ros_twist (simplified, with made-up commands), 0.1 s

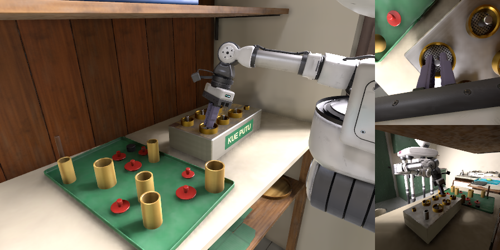R 697 -127 117, 8 31 -95, 97 -26 0, 11. Base. Camera 154 345 420, 75 -53 -40, -59 -81 -3

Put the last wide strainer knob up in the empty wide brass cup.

twist: {linear: {x: 0.000, y: 0.000, z: 0.000}, angular: {x: 0.00, y: 0.00, z: 0.00}}
gripper: {position: 0.027}
cmd_vel: {linear: {x: 0.000, y: 0.000}, angular: {z: 0.00}}
